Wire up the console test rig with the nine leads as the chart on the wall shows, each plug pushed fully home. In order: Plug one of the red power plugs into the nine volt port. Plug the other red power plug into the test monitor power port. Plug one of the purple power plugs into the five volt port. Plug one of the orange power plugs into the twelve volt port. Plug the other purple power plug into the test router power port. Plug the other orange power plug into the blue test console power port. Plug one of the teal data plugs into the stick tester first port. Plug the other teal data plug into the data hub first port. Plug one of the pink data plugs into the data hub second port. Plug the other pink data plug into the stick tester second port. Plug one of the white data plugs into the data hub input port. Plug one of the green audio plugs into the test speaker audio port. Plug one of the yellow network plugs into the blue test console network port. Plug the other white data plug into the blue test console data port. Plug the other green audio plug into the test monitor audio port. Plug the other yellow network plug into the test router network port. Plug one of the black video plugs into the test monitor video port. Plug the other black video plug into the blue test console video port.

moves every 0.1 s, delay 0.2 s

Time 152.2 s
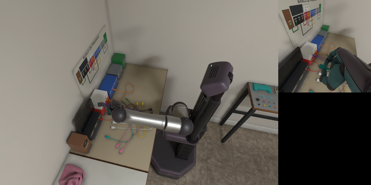C551 R458718396448585512522500598003t517534606i518558608m507545563r490542556l478542551e567700358

R503419500506500523500
R502418500506500523500
R502417501506500523500
R502417501506500524500
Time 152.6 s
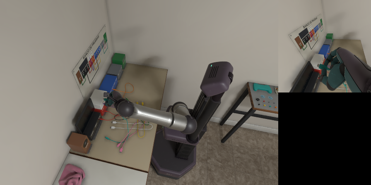C551 R458692396428568516522500598003t517534606i518558608m507545563r490542556l478542551e570698360

R502418501505499524500
R502419501505495523500
R501421502504489522500
R501424502503485522500
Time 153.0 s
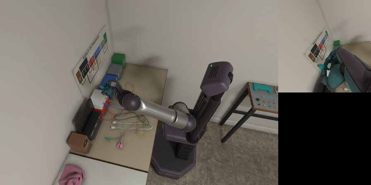C551 R458665396414546520522500598003t517534606i518558608m507545563r490542556l478542551e569696362

R501427502502482522500
R502431502501482521500
R502436502501483520500
R501441502500486517500
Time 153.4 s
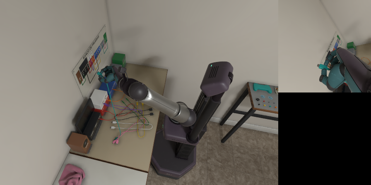C551 R457639396403524508509500600003t517534606i518558608m507545563r490542556l478542551e569690368

R501448501500488514500
R501464501500492510500
R502480502
hold
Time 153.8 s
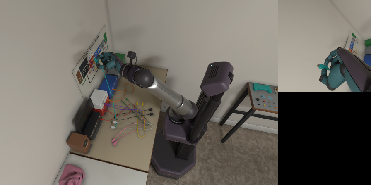C551 R457619395400505492492500600003t517534606i518558608m507545563r490542556l478542551e570685376

hold
hold
hold
hold
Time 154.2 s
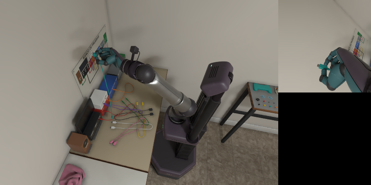C551 R457614395401500488488499599003t517534606i518558608m507545563r490542556l478542551e570684378

Ri502492495r500501499l500500499
hold
hold
hold
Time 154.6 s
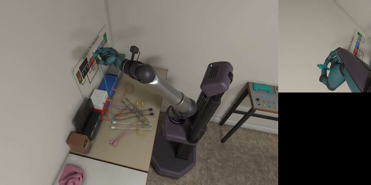C551 R457614395401500488488499599003t517534606i518558608m507545563r490542556l478542551e570684378

hold
hold
hold
hold
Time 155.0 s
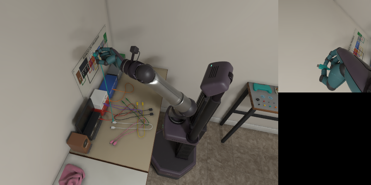C551 R457614395401500488488499599002t517534606i519558608m507545563r490543556l478542551e570684377

hold
hold
hold
hold
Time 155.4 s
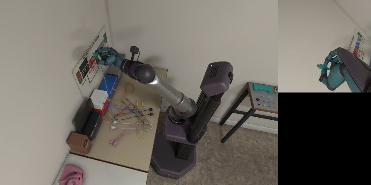C551 R457614395401500488488499599002t517534606i519558608m507545563r490543556l478542551e570684377

hold
hold
hold
hold
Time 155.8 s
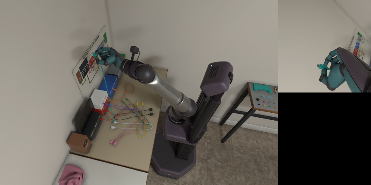C551 R457614395401500488488499599002t517534606i519558608m507545563r490543556l478542551e570684377

hold
hold
hold
hold
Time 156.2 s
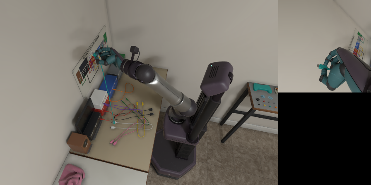C551 R457614395401500488488499599002t517534606i519558608m507545563r490543556l478542551e570684377

hold
hold
hold
hold
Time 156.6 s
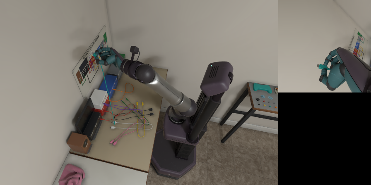C551 R457614395401500488488499599002t517534606i519558608m507545563r490543556l478542551e570684377

hold
hold
Rt502506498
hold
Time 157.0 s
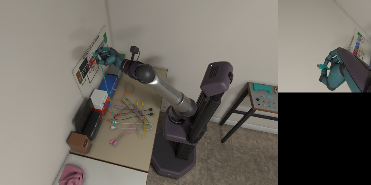C551 R457614395401500488488499599002t517534606i519558608m507545563r490543556l478542551e570684377

hold
hold
hold
R505500510501507500500
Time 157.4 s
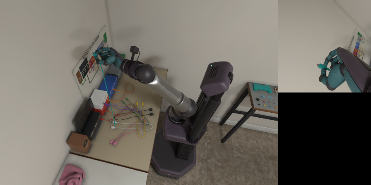C551 R457614395401500488488499599003t519534606i519557608m507545563r490543556l478542551e570684377

R511501519502515500500
R516502527504522501500
R518503531505526501500
R519503533506527501500
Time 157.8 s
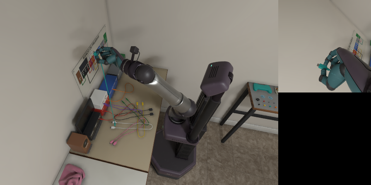C551 R458614398400500493493498600003t519534606i519557608m507545563r490543556l478542551e569685376

R520502534506528500500
R520502535505528499500
R521502535505529499500
R521502537505529499500
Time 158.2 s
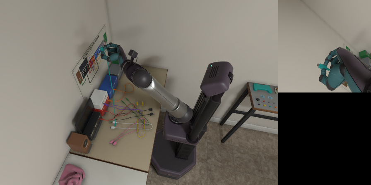C551 R464615409402498522522492597003t519534606i519557608m507545563r490543556l478542551e564689371

R522503539505528499500
R524502543504526499500
R526502546502524499500
R528500549501522500500
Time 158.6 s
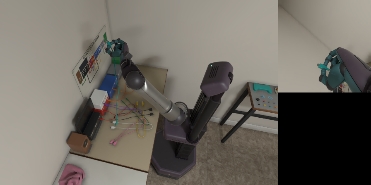C551 R470616421414497551551486585003t519534606i519557608m507545563r490543556l478542551e555694369

R530500551500521500500
R530499553500521500500
R531499554500521500500
R531500555500521500500
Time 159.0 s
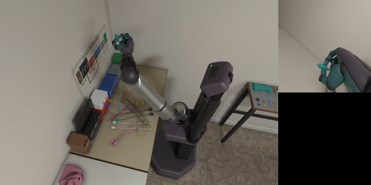C551 R479616437430497571571484569003t519534606i519557608m507545563r490543556l478542551e548695371

R532500555500521500500
R532500555500521500500
R531499555500521501500
R531500555500521501500
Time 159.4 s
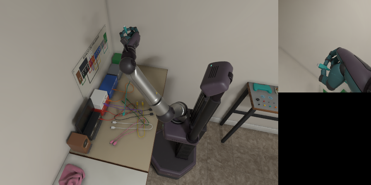C551 R489616455448497585585484551003t519534606i519557608m507545563r490543556l478542551e541695376

R531499555500521500500
R531499555500521500500
R531500555500521500500
R531501554500521501500
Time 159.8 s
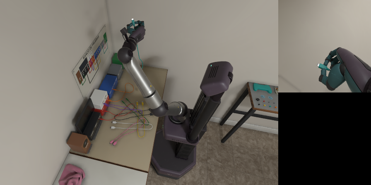C551 R499616473469497595594484530003t519534606i519557608m507545563r490543556l478542551e533695385

R530504552500521500500
R528510548500521500500
R525519544500520500500
R520531536500514500500
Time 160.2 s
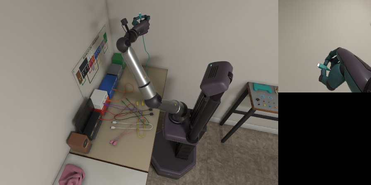C551 R509617490492497600599485507003t519534606i519557608m507545563r490543556l478542551e525694399

R516542530t500507497
R513551524
R511556520499501500500
R510556522493500499500
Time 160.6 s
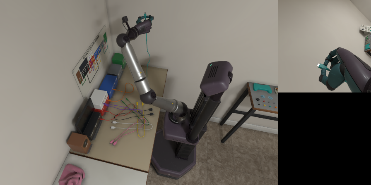C551 R516625503510497599598484490003t519534606i519557608m507545563r490543556l478542551e518699406

R511553525486500497500
R512548530480500495500
R513543533477500494500
R512541536476500493500
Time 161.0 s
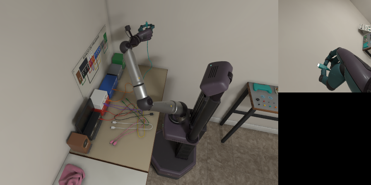C551 R519643510511502599598482490003t519534606i519557608m507545563r490543556l478542551e515705400

R512539538476500493500
R509540539478500494500
R508541540480500495500
R506543540482500496500
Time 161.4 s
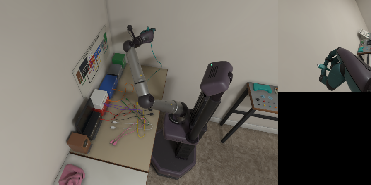C551 R523658521512526596596473495003t519534606i519557608m507545563r490543556l478542551e517702403

R505545540483500496500
R504546539483500495500
R502547538482499495500
R500547536482499495500
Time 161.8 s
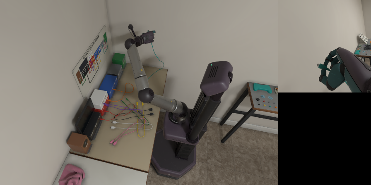C551 R524672534514545588594467501003t519534606i519557608m507545563r490543556l478542551e516700411

R498546535483499495500
R496546532484496495500
R493547529486492495500
R491547526487489496500
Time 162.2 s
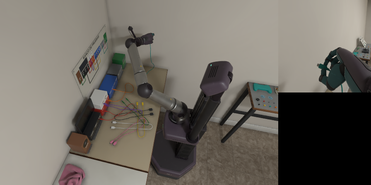C551 R524688545517560578592462509003t519534606i519557608m507545563r490543556l478542551e515700422

R489547523487488496500
R487547522487487495500
R486547521487487495500
R485547520488487494500
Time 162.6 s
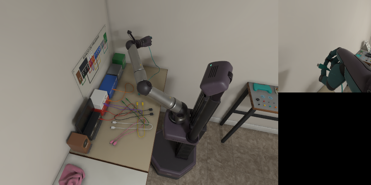C551 R521704554514571569588460523003t519534606i519557608m507545563r490543556l478542551e514701427

R485547520488487493500
R484548519489487493500
R484550518489487494500
R484553517490487499500
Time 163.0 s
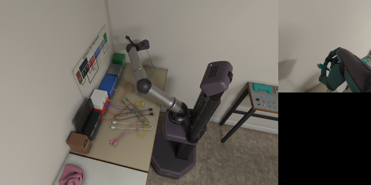C551 R516720560510579560581458541003t519534606i519557608m507545563r490543556l478542551e514702431

R483556515490487505500
R483559514489486510500
R482560513488486513500
R482560512488486513500
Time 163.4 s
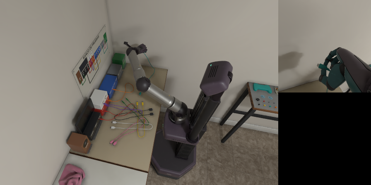C551 R510737566505585552572461557003t519534606i519557608m507545563r490543556l478542551e513704436

R482560511488486513500
R482558510488486512500
R484555509488487511500
R485551509489488509500
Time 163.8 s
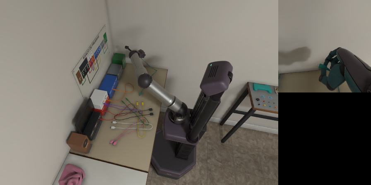C551 R503757570486591539566479572003t519534606i519557608m507545563r490543556l478542551e516703443

R486545508490490508500
R490531505
hold
R499505500
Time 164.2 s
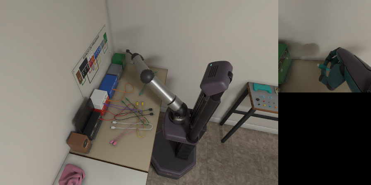C551 R497774572472593524557496582003t519534606i519557608m507545563r490543556l478542551e520703454

hold
hold
hold
hold
